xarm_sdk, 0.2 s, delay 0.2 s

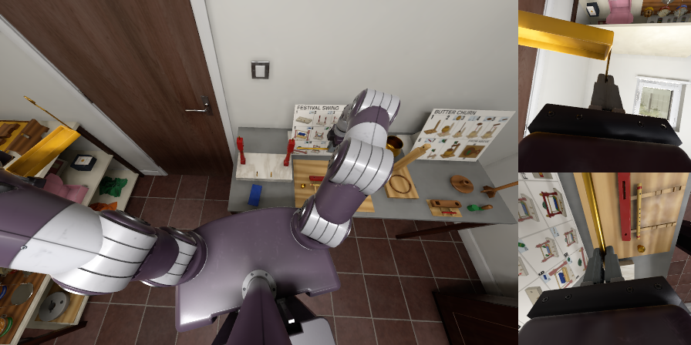R 415 -465 216, -1 0 -100, -97 25 1, 9. L 361 617 535, 48 68 -55, -82 57 0, 3. Base. Camera 4 -14 920, 45 -10 -89, -21 -98 0
right.set_servo_cartesian([415.2, -465.0, 215.7, 179.6, -0.2, -104.2])
right.set_gripper_position(85)
left.set_servo_cartesian([361.2, 617.4, 535.3, -179.9, 56.7, -124.8])
left.set_gripper_position(24)
base.move(0.0, 0.0, 0.0)

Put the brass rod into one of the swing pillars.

right.set_servo_cartesian([419.6, -455.7, 217.4, 179.6, -0.7, -104.7])
right.set_gripper_position(3)
left.set_servo_cartesian([361.9, 617.0, 535.4, -179.4, 56.8, -124.5])
left.set_gripper_position(0)
base.move(-0.1, -0.2, 0.0)
